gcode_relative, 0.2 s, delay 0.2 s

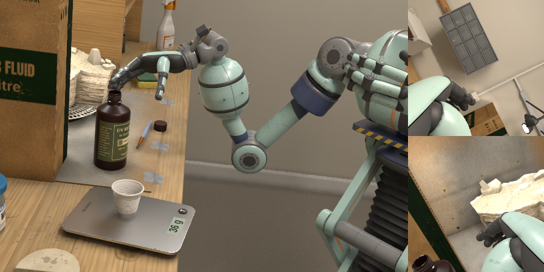R 457 -507 159, 77 26 -59, 34 -94 2, 96, tips 15 -12 123, 21 106 124, 4 106 126, -13 107 121. L 475 61 397, -20 -97 17, -98 20 4, 96, tips 15 12 123, 21 -106 124, 4 -106 125, -13 -107 122. Camera 1258 432 589, -69 -61 -39, -70 70 13

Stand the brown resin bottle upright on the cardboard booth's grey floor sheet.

M2
